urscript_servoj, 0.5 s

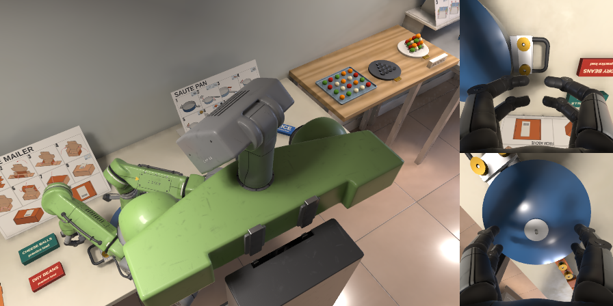R joints -50 25 56 16 139 119 -145, 437 224 948, 0 0 -100, 90 -44 0, 122, tips 19 -68 147, 18 70 147, -18 71 147, -18 -70 147. L joints 30 -9 60 63 122 146 6, 457 410 941, 4 0 -100, -7 100 0, 21, tips 18 19 130, 18 -18 130, -18 -17 130, -18 18 130. Torso joints 759. Base. Camera -287 207 2041, 58 -28 -77, -47 -88 -3
servoj([-0.8696, 0.4348, 0.9734, 0.2810, 2.4342, 2.0817, -2.5268]) # right
rq_move(8) # right
set_thumb([0.019, -0.068, 0.147]) # right
set_index([0.018, 0.070, 0.147]) # right
set_middle([-0.018, 0.071, 0.147]) # right
set_ring([-0.018, -0.070, 0.147]) # right
servoj([0.5246, -0.1571, 1.0488, 1.1031, 2.1380, 2.5524, 0.0997]) # left
rq_move(213) # left
set_thumb([0.018, 0.019, 0.130]) # left
set_index([0.018, -0.018, 0.130]) # left
set_middle([-0.018, -0.017, 0.130]) # left
set_ring([-0.018, 0.018, 0.130]) # left
set_torso([0.759])
set_base([0.000, 0.000, 0.0000])

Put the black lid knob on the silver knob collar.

servoj([-0.8692, 0.4566, 1.0607, 0.2799, 2.3296, 2.2538, -2.6316]) # right
rq_move(77) # right
set_thumb([0.019, -0.054, 0.147]) # right
set_index([0.018, 0.048, 0.147]) # right
set_middle([-0.018, 0.049, 0.147]) # right
set_ring([-0.018, -0.048, 0.147]) # right
servoj([0.5247, -0.1569, 1.0510, 1.1015, 2.1364, 2.5546, 0.0979]) # left
set_middle([-0.018, -0.018, 0.130]) # left
set_base([0.000, 0.000, -0.0001])
